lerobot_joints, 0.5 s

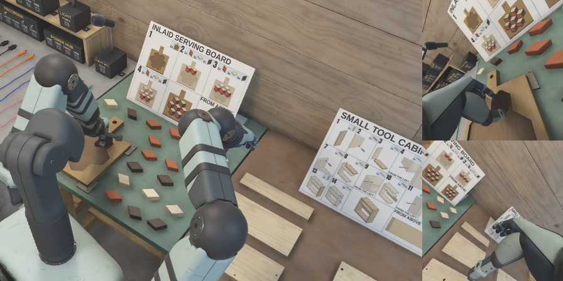R joints 156 11 57 92 63 -27 -11, 504 -62 334, 0 0 -100, 100 0 0, 81, tips 13 -10 103, 18 89 104, 3 90 105, -11 90 102. L joints 145 10 -18 126 11 17 22, 448 391 56, 1 1 -100, -76 -65 -1, 15, tips 13 -21 104, 13 -59 105, 5 -38 53, -9 -36 46. Torso joints 687. Base. Camera -114 -440 1145, 55 40 -73, 67 -73 10
{"right_j1.pos": 155.7, "right_j2.pos": 11.5, "right_j3.pos": 57.2, "right_j4.pos": 92.0, "right_j5.pos": 62.5, "right_j6.pos": -27.1, "right_j7.pos": -11.1, "right_grip.pos": 100, "right_thumb_x.pos": 12.5, "right_thumb_y.pos": -10.3, "right_thumb_z.pos": 103.3, "right_index_x.pos": 17.8, "right_index_y.pos": 89.0, "right_index_z.pos": 104.3, "right_middle_x.pos": 3.3, "right_middle_y.pos": 89.6, "right_middle_z.pos": 105.3, "right_ring_x.pos": -10.6, "right_ring_y.pos": 89.9, "right_ring_z.pos": 102.2, "left_j1.pos": 144.9, "left_j2.pos": 9.6, "left_j3.pos": -17.9, "left_j4.pos": 125.8, "left_j5.pos": 10.6, "left_j6.pos": 17.3, "left_j7.pos": 21.5, "left_grip.pos": 18, "left_thumb_x.pos": 12.9, "left_thumb_y.pos": -20.7, "left_thumb_z.pos": 104.3, "left_index_x.pos": 13.3, "left_index_y.pos": -58.8, "left_index_z.pos": 105.4, "left_middle_x.pos": 5.4, "left_middle_y.pos": -37.7, "left_middle_z.pos": 52.8, "left_ring_x.pos": -8.8, "left_ring_y.pos": -36.4, "left_ring_z.pos": 46.4, "t1.pos": 687.1, "forward.pos": 0.0, "left.pos": 0.0, "turn_left.pos": 0.0}

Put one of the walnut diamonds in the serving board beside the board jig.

{"right_j1.pos": 155.7, "right_j2.pos": 11.5, "right_j3.pos": 57.2, "right_j4.pos": 92.0, "right_j5.pos": 62.5, "right_j6.pos": -27.1, "right_j7.pos": -11.1, "right_grip.pos": 100, "right_thumb_x.pos": 12.5, "right_thumb_y.pos": -10.3, "right_thumb_z.pos": 103.3, "right_index_x.pos": 17.8, "right_index_y.pos": 89.0, "right_index_z.pos": 104.3, "right_middle_x.pos": 3.3, "right_middle_y.pos": 89.6, "right_middle_z.pos": 105.3, "right_ring_x.pos": -10.6, "right_ring_y.pos": 89.9, "right_ring_z.pos": 102.2, "left_j1.pos": 143.1, "left_j2.pos": 10.0, "left_j3.pos": -17.7, "left_j4.pos": 125.4, "left_j5.pos": 10.6, "left_j6.pos": 18.6, "left_j7.pos": 21.9, "left_grip.pos": 0, "left_thumb_x.pos": 13.9, "left_thumb_y.pos": -34.3, "left_thumb_z.pos": 101.1, "left_index_x.pos": 14.8, "left_index_y.pos": -45.1, "left_index_z.pos": 102.0, "left_middle_x.pos": 5.4, "left_middle_y.pos": -37.7, "left_middle_z.pos": 52.7, "left_ring_x.pos": -8.8, "left_ring_y.pos": -36.4, "left_ring_z.pos": 46.3, "t1.pos": 687.2, "forward.pos": 0.0, "left.pos": 0.0, "turn_left.pos": 0.0}
